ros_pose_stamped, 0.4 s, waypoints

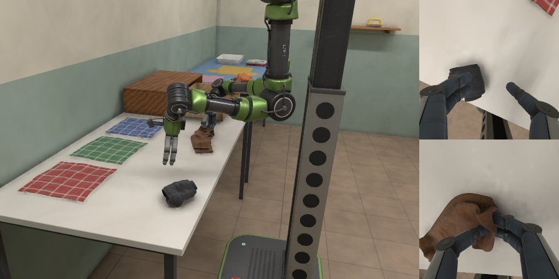R 391 -252 22, 8 26 -96, -29 -92 -27, 0, tips 0 -7 138, 12 11 142, -12 10 142. L 396 332 137, 13 5 -99, 36 -93 0, 59, tips 0 39 146, 12 -38 147, -12 -38 146. Base. Camera 30 1386 642, 19 -91 -37, -98 -22 3
right_pose: {position: {x: 0.3910, y: -0.2519, z: 0.0222}, orientation: {x: -0.978, y: 0.154, z: -0.021, w: 0.136}}
right_gripper: {position: 0.0000}
right_thumb: {thumb_x: 0.0000, thumb_y: -0.0067, thumb_z: 0.1383}
right_index: {index_x: 0.0115, index_y: 0.0108, index_z: 0.1419}
right_middle: {middle_x: -0.0115, middle_y: 0.0099, middle_z: 0.1419}
left_pose: {position: {x: 0.3957, y: 0.3322, z: 0.1366}, orientation: {x: -0.980, y: -0.184, z: -0.069, w: 0.013}}
left_gripper: {position: 0.0594}
left_thumb: {thumb_x: 0.0000, thumb_y: 0.0389, thumb_z: 0.1457}
left_index: {index_x: 0.0115, index_y: -0.0378, index_z: 0.1470}
left_middle: {middle_x: -0.0115, middle_y: -0.0375, middle_z: 0.1465}
base: {forward: 0.0000, left: 0.0000, turn_left: 0.000}

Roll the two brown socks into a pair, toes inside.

right_pose: {position: {x: 0.3929, y: -0.2457, z: 0.0218}, orientation: {x: -0.967, y: 0.152, z: -0.031, w: 0.202}}
right_thumb: {thumb_x: 0.0000, thumb_y: 0.0103, thumb_z: 0.1311}
right_index: {index_x: 0.0115, index_y: -0.0059, index_z: 0.1366}
right_middle: {middle_x: -0.0115, middle_y: -0.0064, middle_z: 0.1366}
left_pose: {position: {x: 0.3958, y: 0.3320, z: 0.1366}, orientation: {x: -0.980, y: -0.184, z: -0.069, w: 0.013}}
left_gripper: {position: 0.0595}
left_thumb: {thumb_x: 0.0000, thumb_y: 0.0386, thumb_z: 0.1457}
left_index: {index_x: 0.0115, index_y: -0.0382, index_z: 0.1470}
left_middle: {middle_x: -0.0115, middle_y: -0.0379, middle_z: 0.1465}
base: {forward: 0.0000, left: 0.0002, turn_left: 0.000}
